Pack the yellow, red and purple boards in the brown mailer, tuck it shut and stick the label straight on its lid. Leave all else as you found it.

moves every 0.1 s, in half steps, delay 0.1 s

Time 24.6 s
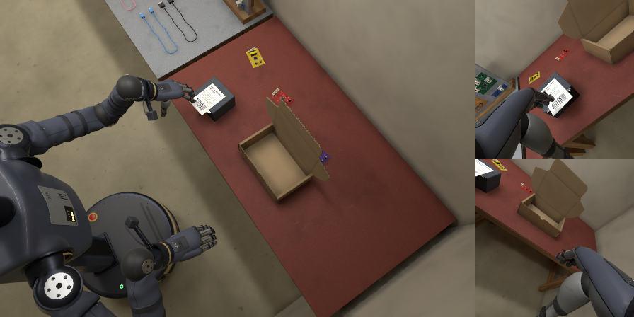C572 R455735261500600500587500550096t515488623i521606624m504606625r487607622l472604602e441724177 L436748375500600500413500451096t515512623i521394624m504394625r487393622l472396602e366761376

hold
R500496500 L500496500
R500490500e500490500 L500490500e500490500
R500478500e500478498 L500478500e498478500
R500468500e498466498 L500468500e498468500
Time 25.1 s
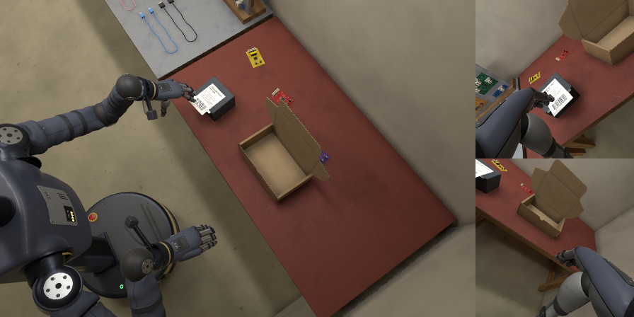C572 R456734261500600500587500550096t515488623i521606624m504606625r487607622l472604602e441723177 L436746375500600500413500451096t515512623i521394624m504394625r487393622l472396602e366760376

R498460500e500460500 L498460500e500460500
R500452500e503456503 L498452500e504454499
R500446500e505456505 L500446500e506450501
R500450500e503456503 L500450500e504454501
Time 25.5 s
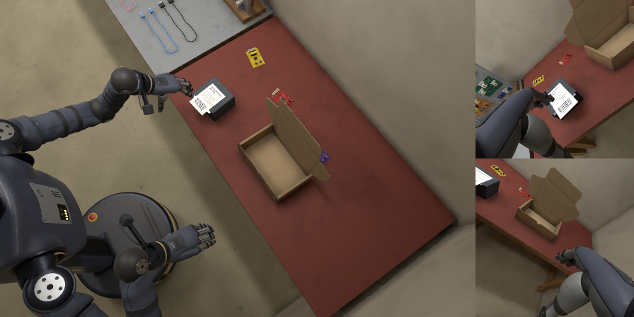C572 R456724261500600500587500550096t515488623i521606624m504606625r487607622l472604602e441715177 L436737375500600500413500451096t515512623i521394624m504394625r487393622l472396602e366752376

R498458500e500458502 L500458500e500458500
R498460500e500458500 L500460500e498458500
R500458500e500458500 L500458500e500458500
R500458500e500458500 L500458500e500460500
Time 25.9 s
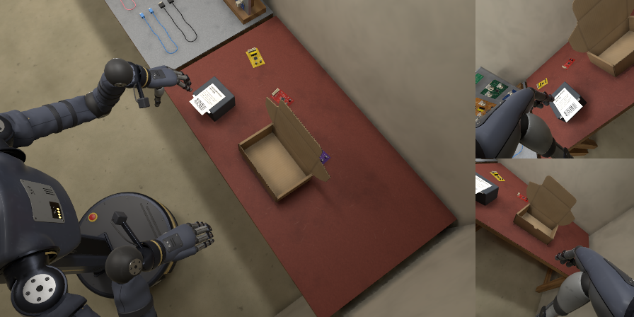C572 R455715261500600500587500550096t515488623i521606624m504606625r487607622l472604602e441706178 L436728375500600500413500451096t515512623i521394624m504394625r487393622l472396602e367742376

R500458500e500460500 L500458500e500458500
R500456500e500458500 L500456500e500456500
R500456500e500456500 L498456500e500456500
R500458500e500456498 L498458500e498458500
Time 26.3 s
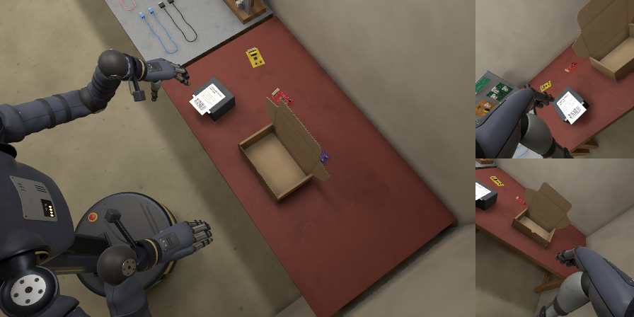C572 R456706261500600500587500550096t515488623i521606624m504606625r487607622l472604602e441697178 L436718375500600500413500451096t515512623i521394624m504394625r487393622l472396602e367733376

R498460500e500458498 L500460500e498458500
R498458500e500458498 L500458500e500458500
R500458500e500458500 L500458500e500460500
R500460500e500460498 L500460500e500460500
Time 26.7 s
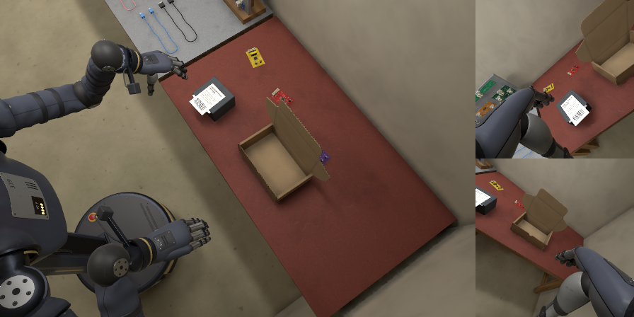C572 R455697261500600500587500550096t515488623i521606624m504606625r487607622l472604602e441688178 L436709375500600500413500451096t515512623i521394624m504394625r487393622l472396602e366724376

R500460500e500460500 L500460500e500460500
R500460500e500460500 L500460500e500460500
R500460500e500460500 L500460500e500460500
R500460500e500460500 L500460500e500460500
